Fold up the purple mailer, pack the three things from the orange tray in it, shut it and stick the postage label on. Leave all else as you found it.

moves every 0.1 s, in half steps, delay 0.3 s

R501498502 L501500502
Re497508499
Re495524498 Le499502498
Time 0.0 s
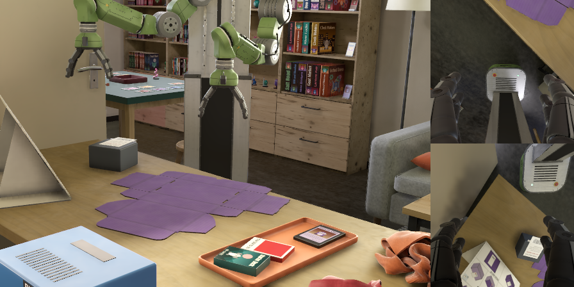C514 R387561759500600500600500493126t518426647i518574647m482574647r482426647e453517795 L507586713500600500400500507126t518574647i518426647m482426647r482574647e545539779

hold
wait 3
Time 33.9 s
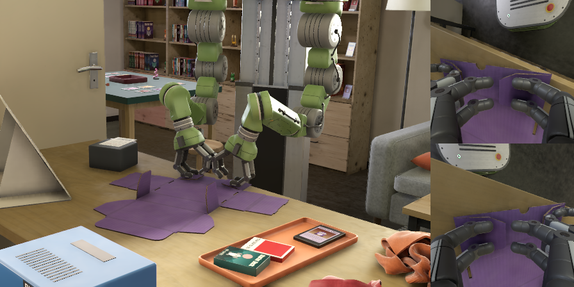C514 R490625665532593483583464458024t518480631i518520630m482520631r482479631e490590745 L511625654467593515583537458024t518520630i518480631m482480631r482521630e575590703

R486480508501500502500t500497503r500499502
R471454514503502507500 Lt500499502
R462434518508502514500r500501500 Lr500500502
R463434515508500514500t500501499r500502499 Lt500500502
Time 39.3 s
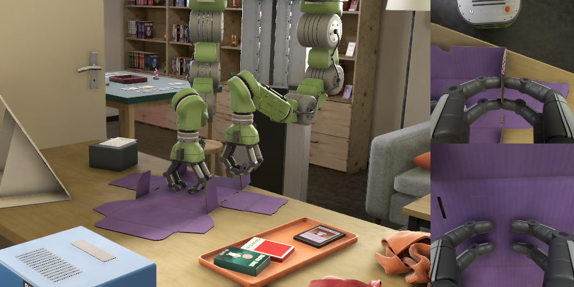C514 R481629637500600499589500455023t518480631i518519630m482521631r482480631e488581712 L519616640500600500589500455000t518508630i518494630m482494630r482505630e566577695

L478524457t500484490
L479532461i500526478
Rm500502502 L482538466
L485540474
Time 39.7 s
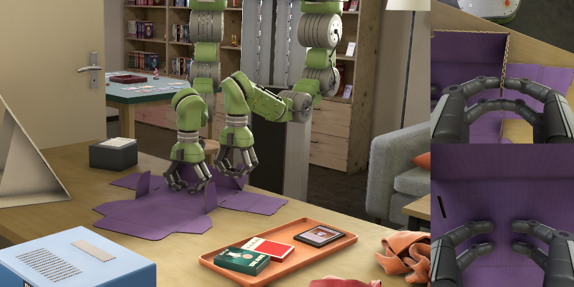C514 R481629636500600499589500455023t518480631i518519630m482521631r482480631e488582712 L515616631501600500589500455000t519508629i518493631m482494629r482504630e561575688

L489528485
Rt500497504
Ri500508504m500501502 Lt500485491i500526476
hold
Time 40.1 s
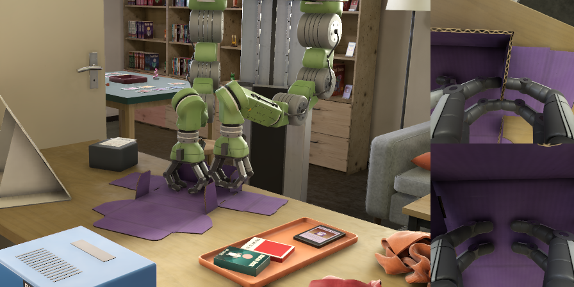C514 R481629636500600499589500455023t518480630i518519630m482521631r482480631e488582712 L511622624501600500589500455000t519508629i518493631m482494629r482504630e558576682

Lt500489494i500521483m500519487r500480486
L497504499t500496498i500508495m500507496r500492496
Rt500496503m500500502 Lt500501500i500499500m500501500r500499500
Ri500508504r500498501 L499502498m500499500r500501500
Lt500502500i500497501m500499500r500502500
L501500497t500503500i500497500m500498499r500502499
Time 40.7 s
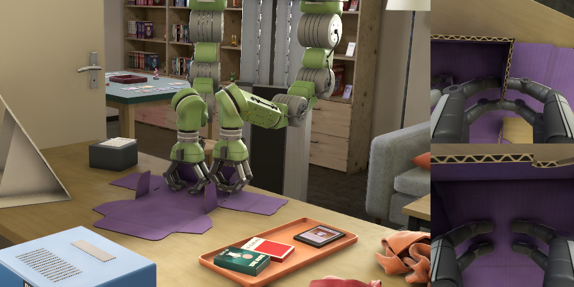C514 R481629636500600499589500455023t518480631i518520630m482521631r482480631e488582712 L511623623500600500589500455000t519508629i518493632m482494630r482504630e557576682

Rm500500502r500499502 L500496494t500506500i500493499m500494499r500506499
Ri500509504 L492490482t500512502i500488499m500488500r500513500
Rm500500502 L484486468t500515501i500484499m500484500r500518500
Rm500499502 L479482455i500488500m500487501
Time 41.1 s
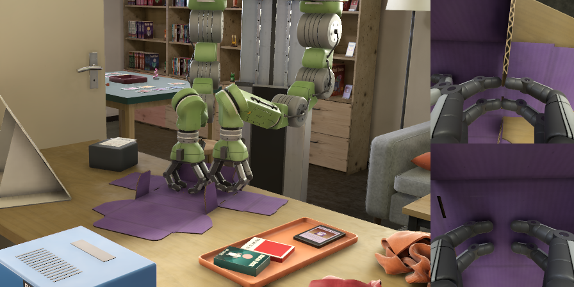C514 R481629636500600499589500455024t518480630i518519630m482521631r482479630e488582712 L511623623500600500590500456003t519510629i518491632m482492630r482507631e558577682

L475480450t500505500r500509500
L475482450
Rt500497503i500508505 L477488451
Rr500500502 L478494453
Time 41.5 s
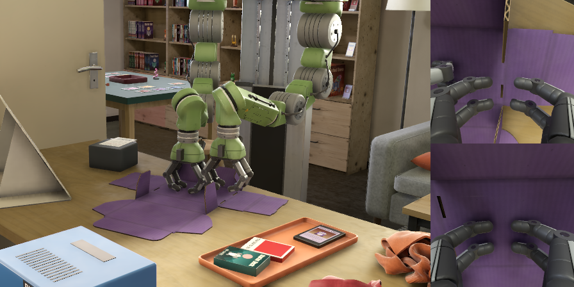C514 R481629636500600499589500455024t518480630i518520630m482521631r482479630e488582712 L508620617500600500590500456032t519525630i518477631m482478630r482522630e554573677

L480500458
L487502475
hold
hold
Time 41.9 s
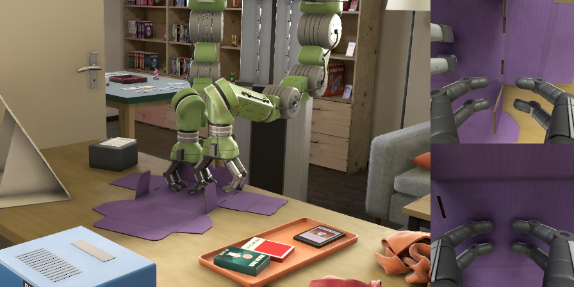C514 R481629636500600499589500455025t518480630i518520630m482521631r482479631e488582712 L503618607501600500590500456036t519526630i518474631m482475631r482526630e548567668

Rm500498502
hold
hold
Rt500498502 L498502501
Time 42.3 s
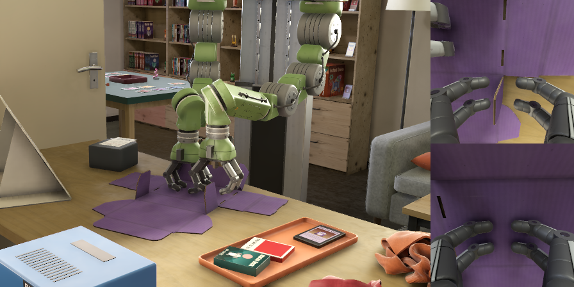C514 R481629636500600499589500455025t518480630i518520630m482521631r482479631e488582712 L502618604500600500590500456036t519526630i518474631m482475631r482526630e547565665

hold
Rm500499501
L500502500
Rr500501501
hold
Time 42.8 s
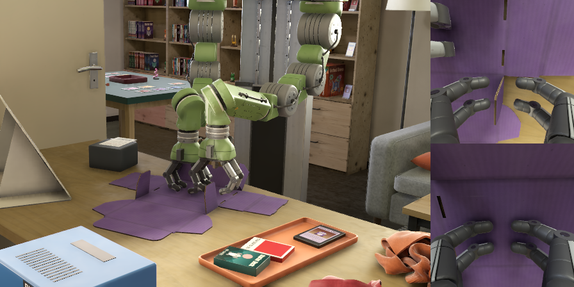C514 R481629636500600499589499455025t518480630i518520630m482520631r482479631e488582712 L502618604500600500590500456036t519526630i518474631m482475631r482526630e547565665

Lm500506503r500494503
hold
Lm500507503r500494503
Ri500508506m500500501r500501502 Lm500507503r500493503
Lm500507502r500493502
Lm500509500r500492501
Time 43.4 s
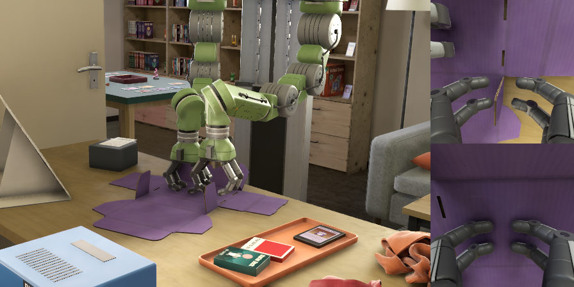C514 R481629636500600499589499455025t518480630i518520630m482520631r482480630e488582712 L502618604500600500590500456036t519526630i518474631m482479633r482522633e547566665

Lm500510498r500490498
Lm500510498r500490498
Lm500510497r500490497
Lm500510497r500490497
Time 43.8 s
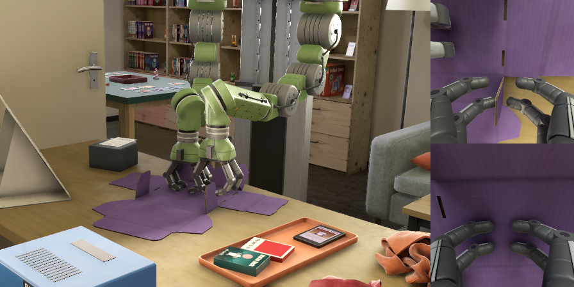C514 R481629636500600499589499455025t518480630i518520630m482520631r482480630e488582712 L502618604500600500590500456035t519526630i518474631m482487635r482514635e547566665

Lm500511496r500489496
Lr500490496
Lm500510495
L505498507
L510492520500502500500
L515490531r500490495
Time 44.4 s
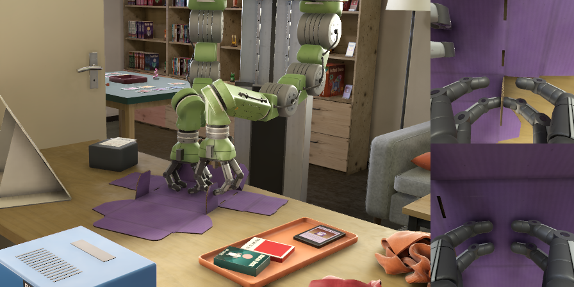C514 R481629636500600499589499455025t518480630i518520630m482520631r482480630e488582712 L502618604500600499590500456035t519526630i518474631m482494635r482508635e547565665

Rt499499502i500507506 L518494538502502499500
L521500541
Rm500501501 L521506541
Rr500501502 L519514540
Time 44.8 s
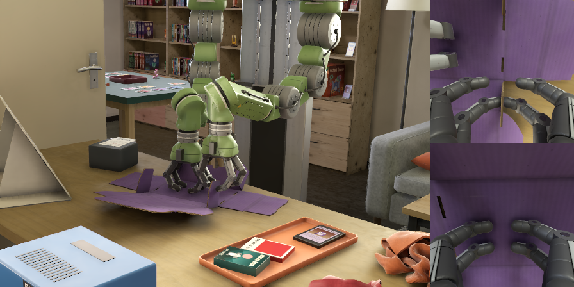C514 R481629636500600499589499455025t518480630i518520630m482520631r482480630e488582712 L504616608500600499589500455035t519526630i518474631m482494635r482508636e549567669

L518520538
L517526536
Rt500498502 L515532531
L512536523
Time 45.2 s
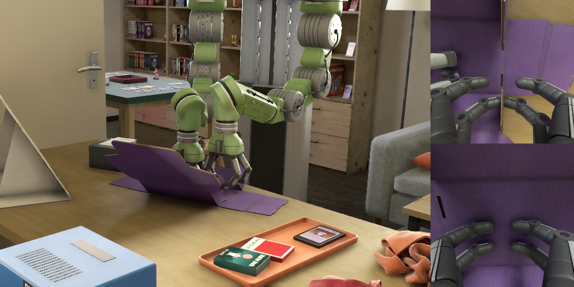C514 R481629636500600499589499455024t518480630i518521630m482520631r482480630e488582712 L508617616500600499589500454035t519526630i518474631m482494635r482508635e553571675

L509536516
L505538511
L502536506
L502538504
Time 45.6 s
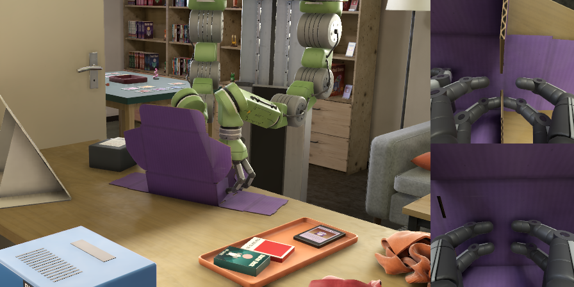C514 R481629636500600499589499455024t518480630i518521630m482520631r482480630e488582712 L511623621500600499589500455035t519526630i518474631m482494635r482507635e557576680

L502542504
Rt501498501 L502542504
L500536504
Ri500507506
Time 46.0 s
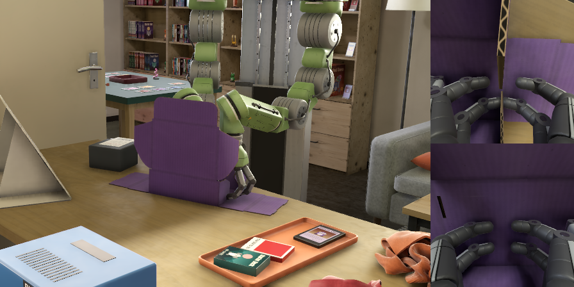C514 R481629636500600499589499455024t518480630i518521630m482520631r482480631e488582712 L511628622499600499589501454035t519526630i518475631m482493634r482507634e558579682

hold
hold
R500502506t500496502i500509506m500503501r500498502
R500472504i500510506
R494440500499498503500t500498500m500502500r500497500
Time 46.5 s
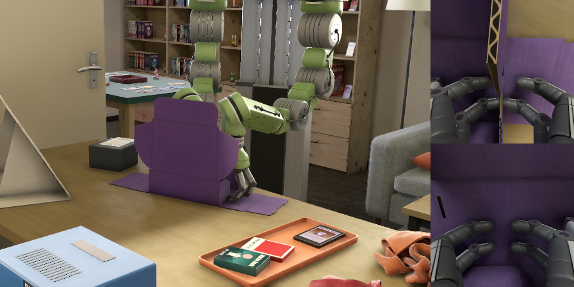C514 R481629636500600498589499455025t519480630i518520631m482520631r482480631e488582712 L511628622497600498589502454034t519526630i518476631m482493633r482507632e559580682

R486418502495498504500t500501499i500505500m500500499r500499499
R465422515486500508500i500496496
R449438528477500512500i500493495r500500499
R437462541473500513500
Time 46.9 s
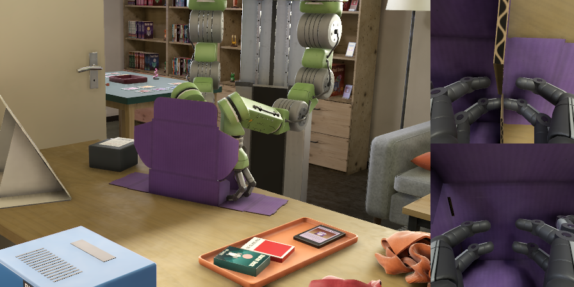C514 R481623637500600499589500455036t519476632i518529636m482523632r482479632e488579711 L511629622498600498589501455034t519526630i518475630m482494632r482508632e558580683

R435482547475500513500
R451496544480500510500i500498499
R477504538486500508500
R501510539490500506500
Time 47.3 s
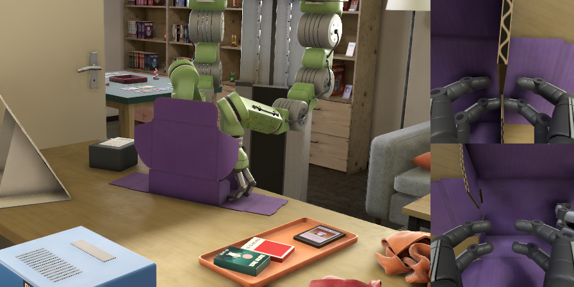C514 R472609642493598484589499455030t519478631i518524632m482522631r482478631e487580721 L511629622499600498589500455034t519526630i518475630m482494632r482508632e558580683

R516516543492500506500
R523516545492500506500
R522514543491500504500
R513508525494500502500
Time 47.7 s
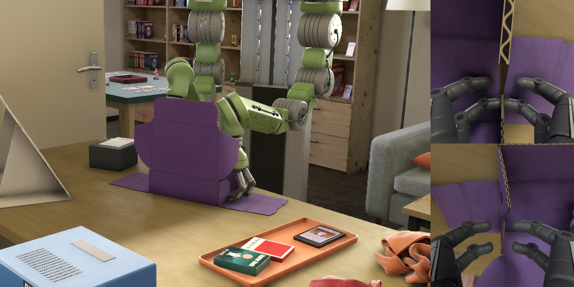C514 R466608651487595472590499456029t519478631i518522631m482522631r482478631e488586734 L511629622499600498589500455034t519526630i518475630m482494632r482508632e558580683

R503506507
hold
hold
hold
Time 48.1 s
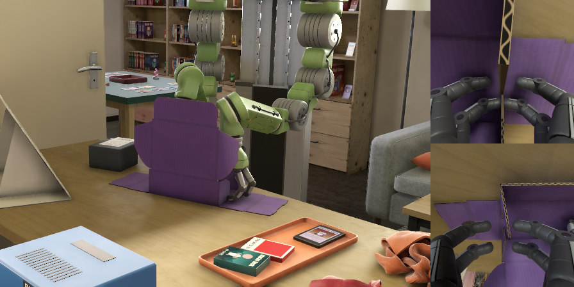C514 R470610660484593466590500456029t519478631i518522631m482522631r482478631e491590747 L511629622499600497589500455034t519526630i518475630m482494632r482508632e558580683

hold
hold
R497504493
hold
R498504494
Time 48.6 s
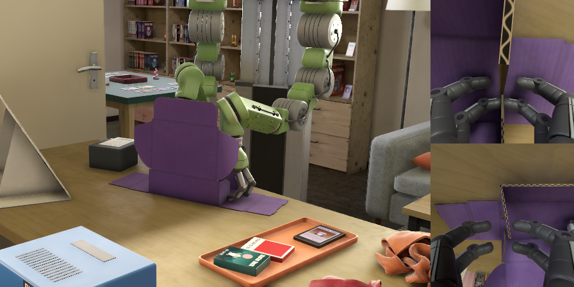C514 R470611660484593466590500456029t519478631i518522631m482522631r482478631e491590747 L511629622499600497589500455034t519526630i518475630m482494632r482508632e558580683

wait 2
Rt500502500i500497500m500498500r500503500
Rt500505500i500494500m500495500r500505500
Rr500505500
Rt500504500i500494500m500495500r500505500
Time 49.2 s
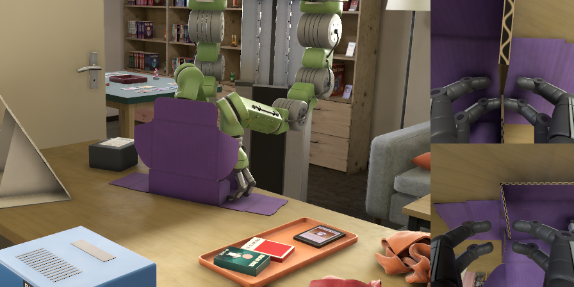C514 R470611659484593466590500456028t519478631i518522631m482522631r482478631e491590747 L511629622499600497589500455034t519526630i518475630m482494632r482508632e558580683

Rt500503500i500494500m500495500r500505500
Ri500494500m500495500r500505500
Rt500503500i500494500m500495500r500505500
Rt500504500i500494500m500495500r500505500
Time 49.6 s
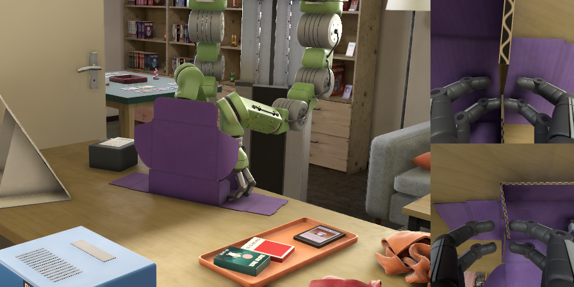C514 R470611659484593466590500456017t519483631i518516631m482517631r482484631e491590747 L511629622499600497589500455034t519526630i518475630m482494632r482508632e558580683

Rt500504500i500494500m500495500r500505500
Rt500504500i500494500m500495500r500505500
Rt500504500m500495500r500505500
Rt500505500i500499499m500495500r500504500
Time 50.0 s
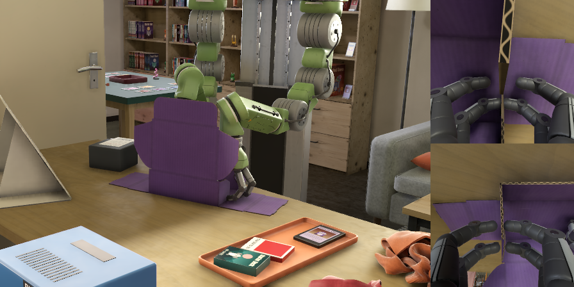C514 R470611659484593466590500456006t519487631i518509631m482511631r482490631e491590747 L511629622499600497589500455034t519526630i518475630m482494632r482508632e558580683

Rt500505496i500491494m500492495r500508495
Rt500510491i500481485m500484487r500517486
R498504496t500515487i500474477m500477479r500524479
R492506486500502500500i500475479m500478482
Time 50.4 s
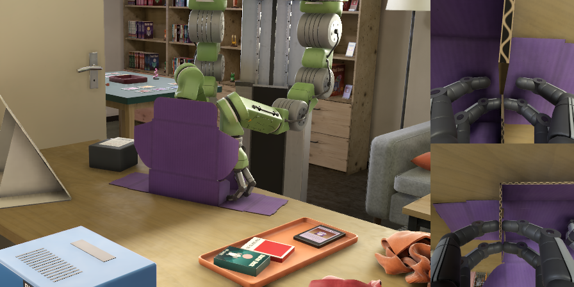C514 R470611659484593466590500456000t519491632i518506632m482507631r482493632e491590747 L511629622499600497589500455034t519526630i518475630m482494632r482508632e558580683

R484508472500504500500t499516489i500474479m500477483r500524482
R480514463
R479518461
R480522463t500516488m500477482
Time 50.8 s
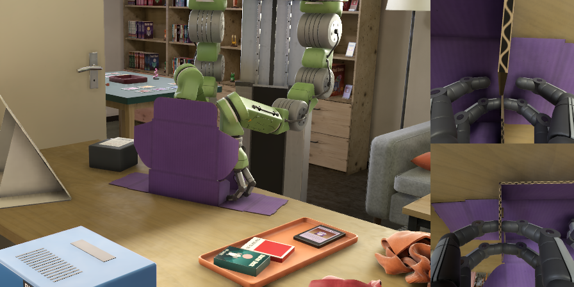C514 R469611658483593466589500455000t519491630i518505630m482505629r482495629e491590746 L511629622499600497589500455034t519526630i518475630m482494632r482508632e558580683

R482524466
R483528470
R486532476
R491536484
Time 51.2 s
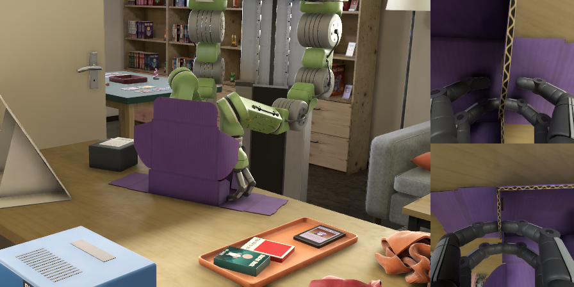C514 R465614651484593467589499454000t518491630i518505630m482505629r482495630e489590739 L511629622499600497589500455035t519526630i518475630m482494632r482508632e558580683

R497536493
R497536497
hold
hold
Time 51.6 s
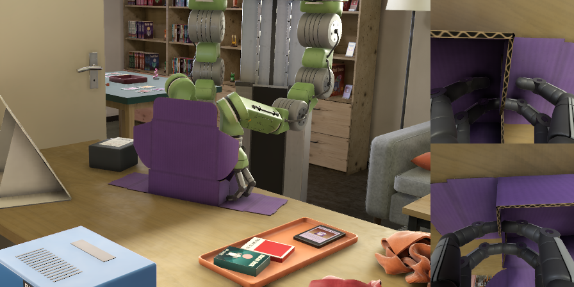C514 R463618647483592466589499454000t518491630i518505630m482505629r482495629e488591737 L511629622499600497589500455035t519526630i518475630m482494632r482508632e558580683

L503526503m500508498r500492498
L503522503m500503500r500497500
L502518504m500501500r500501500
L502514504t500502500i500499500m500499500
L502508504t500503500i500498500m500498500r500502500
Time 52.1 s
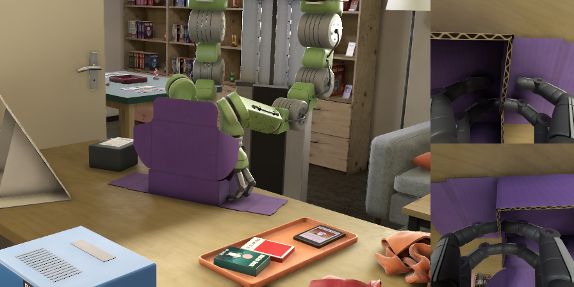C514 R463618647483592465589499454000t518491630i518505630m482506629r482495629e488591737 L511629622499600497589500455035t519526630i518475631m482494632r482508632e558580682

L501500502t500503500i500497500m500497501r500502501
L500480500i500497500m500497501r500503501
L498458496t500499500i500499500
L497436497t500497500i500502500m500499500
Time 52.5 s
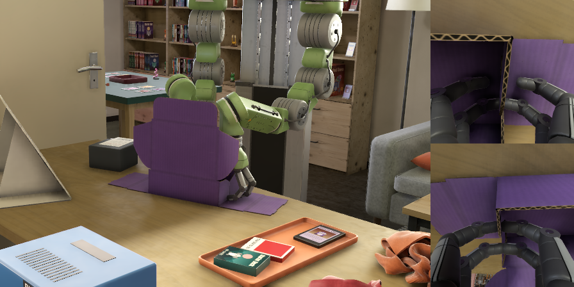C514 R463618647483592465589499454000t518491630i518505629m482506628r482495629e489591738 L511629623500600499589500455037t519527630i518474631m482493632r482509632e558579682

L498426496t500495500i500504500m500496499r500504499
L503434492503500501500t500494500i500504500m500491498r500509498
L514454486504500505500t500495500i500504500m500490498
L538476476506500510500i500504500
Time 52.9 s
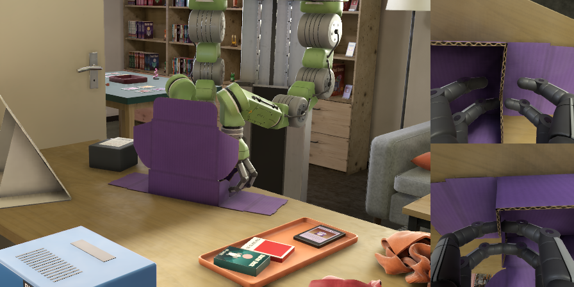C514 R463618647483592465589499454000t518490630i518505629m482506628r482495629e489591738 L512620623500600500589500455039t519527630i518472631m482490633r482512633e557576682

L560490466509500516500t500498500i500504500r500502500
L576506458510500520500m500499500
L583520455511500521500e548506480
L583538455510500518500e544508482
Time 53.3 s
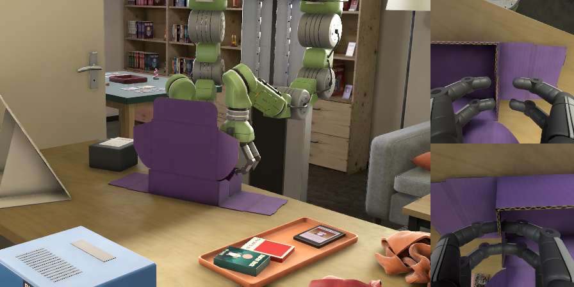C514 R463618647483592465589499454000t518491630i518505629m482506628r482495629e489591738 L515609621496600502589504454028t519521630i518477631m482481630r482520631e559571679

L574548458507500512500
L560550466505500507500
L547540472502498506500
L525524483
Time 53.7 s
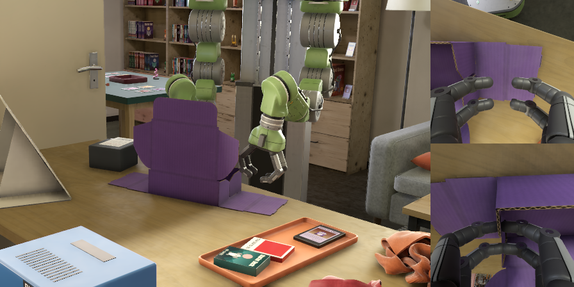C514 R463618647483592465589499454000t518490630i518505629m482506628r482495629e489591738 L532612612481598509587521455025t519520630i518480630m482480630r482520631e569572676

hold
L497502497
hold
hold
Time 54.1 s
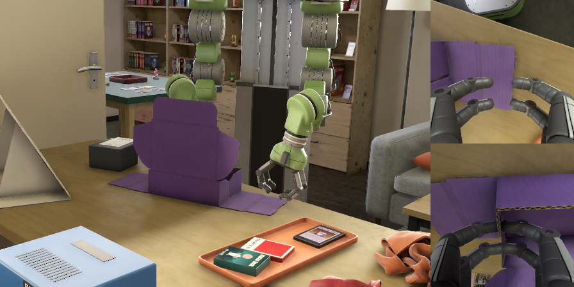C514 R463618647483592465589499454000t518490630i518504629m482506628r482495629e489591738 L542620607476596512586526457025t519520630i518480630m482480630r482520631e573574673

hold
L496502495
L494502496
hold
hold
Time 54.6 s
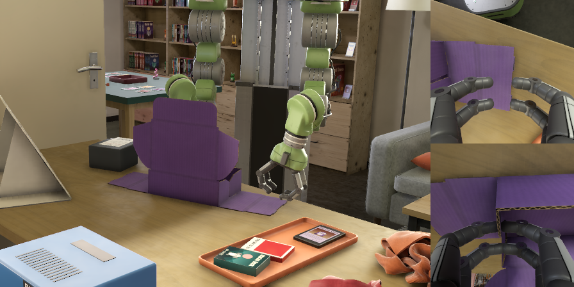C514 R463618647483592465589499454000t518490630i518505629m482506628r482495629e489591737 L542620607477597511586526456025t519520630i518480630m482480630r482520631e573575673

hold
L501520493502502499500
L504538490502504499500
L501546493
L497540497
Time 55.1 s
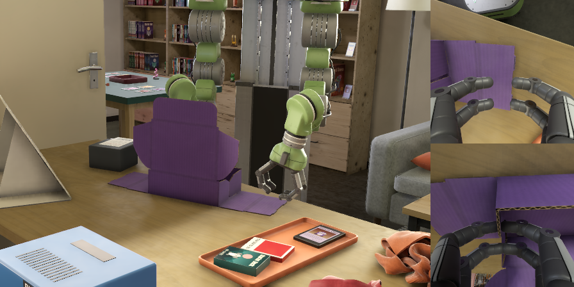C514 R463618647483592465589499454000t518490630i518505629m482506628r482495629e489591737 L542620607477597511586526456025t519520630i518480630m482480630r482520631e573574673

L490526502
L486512504
L482510508
L482510508503500501500t499499501
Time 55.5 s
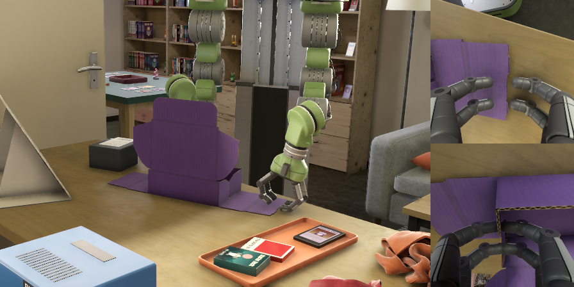C514 R463618647483592465589499454000t518490630i518505629m482506628r482495629e489591737 L543628606477597512585526455025t519520630i518480630m482480630r482520631e573577672

hold
L491506504
L491498504502502499500
L487488505t500498500
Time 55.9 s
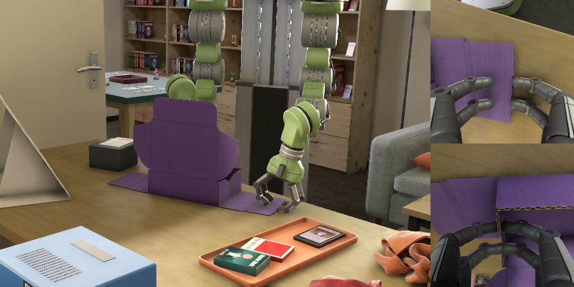C514 R463618647483592465589499454000t518490630i518505629m482506628r482495629e488591737 L541628607478597512586525455025t519521630i518480630m482480630r482521631e572577673

L483476507500500500500r500497499
L478466509t500496498
L470464512t500494498r500494498
L465468515t500494497i500503499m500502499r500494497
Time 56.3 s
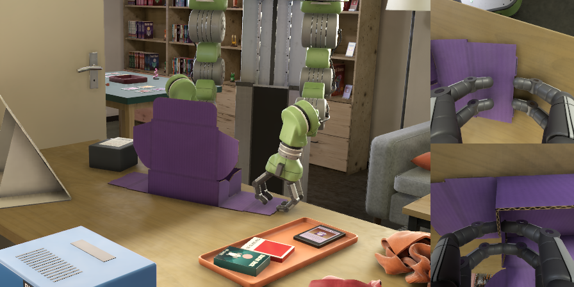C514 R463618647483592465589499454000t518490630i518504629m482506628r482495629e489591737 L540627607479597512586524455027t518523632i518480630m482480630r482523632e572577673

L458474520t501492497i500506498m500506498r500491496
L454480524m500505498
L450490525
L451500527504500500500
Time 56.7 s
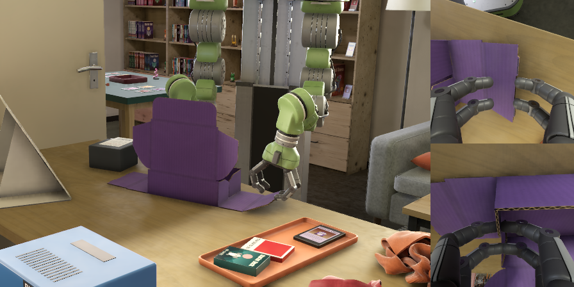C514 R463618647482592465589500454000t518490630i518504629m482506628r482495629e488591737 L537619608479597510586523455029t518525632i518480630m482480630r482525632e571574674

L456510525504500498500t500499502i500502499m500502499r500497501
L461518521502500495500t500500503i500502499m500503499r500498502
L472528516498500490500t500501503i500503499m500503499r500498502
L484532509494500485500t500503504i500501500m500501500r500501503
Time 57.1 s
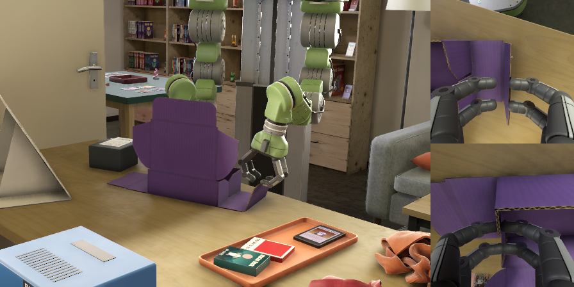C514 R463618647483592465589499454000t518490630i518504629m482506628r482495629e488591737 L529613612479597510586523455014t519515626i518485629m482485628r482516626e568573675

L493528505495500489500t500505504i500498501m500498501r500505505
L496508500498500494500t500506503i500492503m500492503r500509505
Lm500493503r500509505
Lt500503501i500495502r500508503
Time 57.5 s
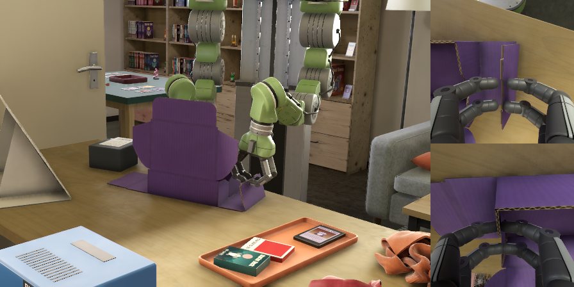C514 R463618647483592465589499454000t518490630i518504629m482506628r482495629e488591737 L524617616486599508587516454011t519514628i518488628m482487628r482512626e565574677

L497502497
Lr500502500
L498502496t500497500i500505500m500505500r500494499
L501504497499500498500t500498500
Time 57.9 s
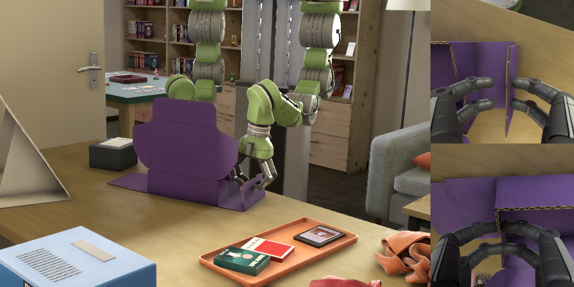C514 R463618647483592465589499454000t518490630i518504629m482506628r482495629e488591737 L524618616488599507588514454024t519520631i518481631m482481631r482522632e565575678

L504504494498500496500t500499500i500505500m500505500r500493499
L504504494498500494500i500505500m500505500r500499499
L504504494498500494500i500505500m500505500
L505504496498500494500i500505500m500505500
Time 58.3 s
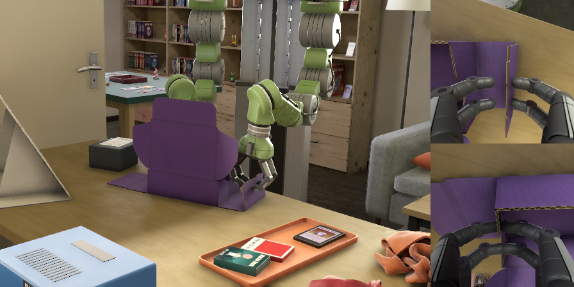C514 R463618647483592465589499454000t518490630i518504629m482506628r482495629e488591737 L524618615488599506588513454020t519519631i518483631m482483631r482520632e565575678

L506504493i500505500m500505500
L506504493498500496500i500505500m500505500
L504502494498500494500i500505500m500505500
L503496497497500493500t500496498i500504497m500504497r500495498
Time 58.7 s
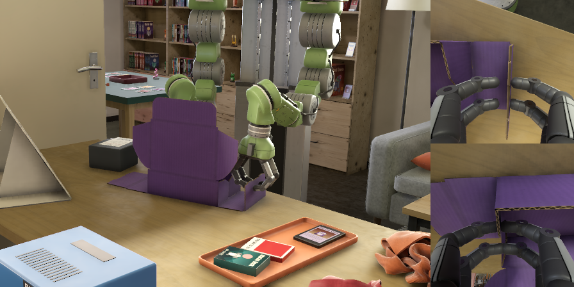C514 R463618647483592465589499454000t518490630i518504629m482506628r482495629e488591737 L526618615492600505588509454015t519519631i518489631m482489631r482519631e565574678

L501484497497500493500t500489495i500512491m500512491r500485493
L496468500496500491500t500483491i500519484m500519484r500477486
L488460503497500493500t500484491i500519485m500519485r500478485
L481458506t500488492
